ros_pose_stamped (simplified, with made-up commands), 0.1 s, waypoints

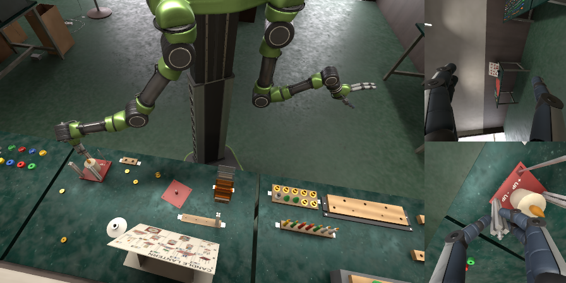R -73 -793 135, 2 0 -100, 98 20 2, 12, tips 0 -14 145, 12 14 146, -12 15 146. L 338 662 412, 49 86 -14, -7 -12 -99, 126, tips 0 75 145, 12 -74 147, -12 -74 147. Base. Camera 818 -401 1176, -53 24 -81, 38 92 3
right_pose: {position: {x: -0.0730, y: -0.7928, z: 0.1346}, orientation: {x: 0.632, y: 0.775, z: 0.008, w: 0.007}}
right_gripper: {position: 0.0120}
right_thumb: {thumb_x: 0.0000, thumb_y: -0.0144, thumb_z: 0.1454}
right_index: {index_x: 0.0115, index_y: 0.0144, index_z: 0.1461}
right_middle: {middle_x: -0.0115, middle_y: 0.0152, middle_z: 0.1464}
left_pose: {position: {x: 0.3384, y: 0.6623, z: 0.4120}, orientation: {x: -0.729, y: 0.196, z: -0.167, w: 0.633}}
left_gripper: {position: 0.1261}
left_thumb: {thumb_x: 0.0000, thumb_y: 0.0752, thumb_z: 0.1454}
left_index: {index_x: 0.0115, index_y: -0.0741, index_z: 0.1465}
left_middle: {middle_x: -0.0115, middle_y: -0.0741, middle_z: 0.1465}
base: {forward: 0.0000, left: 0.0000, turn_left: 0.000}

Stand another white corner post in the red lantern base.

right_pose: {position: {x: -0.0727, y: -0.7926, z: 0.1332}, orientation: {x: 0.631, y: 0.775, z: 0.007, w: 0.006}}
right_gripper: {position: 0.0000}
right_thumb: {thumb_x: 0.0000, thumb_y: -0.0092, thumb_z: 0.1434}
right_index: {index_x: 0.0115, index_y: 0.0112, index_z: 0.1449}
right_middle: {middle_x: -0.0115, middle_y: 0.0092, middle_z: 0.1444}
left_pose: {position: {x: 0.3389, y: 0.6628, z: 0.4115}, orientation: {x: -0.729, y: 0.200, z: -0.169, w: 0.632}}
base: {forward: -0.0001, left: 0.0004, turn_left: 0.001}
